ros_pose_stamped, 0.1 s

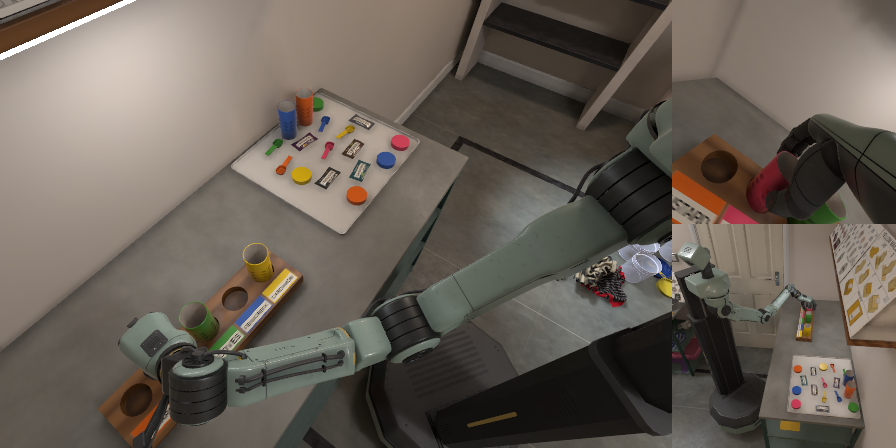R 183 766 108, 19 12 -97, 80 56 23, 53, tips 19 19 149, 31 89 150, 9 91 150, -14 52 68. Base. Camera -76 526 822, 52 -20 -83, -31 -95 4
pose: {position: {x: 0.1830, y: 0.7659, z: 0.1080}, orientation: {x: 0.459, y: 0.881, z: 0.098, w: 0.057}}
gripper: {position: 0.0526}
thumb: {thumb_x: 0.0185, thumb_y: 0.0188, thumb_z: 0.1488}
index: {index_x: 0.0309, index_y: 0.0895, index_z: 0.1503}
middle: {middle_x: 0.0087, middle_y: 0.0914, middle_z: 0.1503}
ring: {ring_x: -0.0136, ring_y: 0.0515, ring_z: 0.0677}
base: {forward: 0.0000, left: 0.0000, turn_left: 0.000}

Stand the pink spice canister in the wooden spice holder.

pose: {position: {x: 0.1831, y: 0.7660, z: 0.1064}, orientation: {x: 0.459, y: 0.881, z: 0.098, w: 0.058}}
gripper: {position: 0.0535}
thumb: {thumb_x: 0.0185, thumb_y: 0.0179, thumb_z: 0.1488}
index: {index_x: 0.0309, index_y: 0.0903, index_z: 0.1503}
middle: {middle_x: 0.0087, middle_y: 0.0910, middle_z: 0.1500}
ring: {ring_x: -0.0136, ring_y: 0.0516, ring_z: 0.0677}
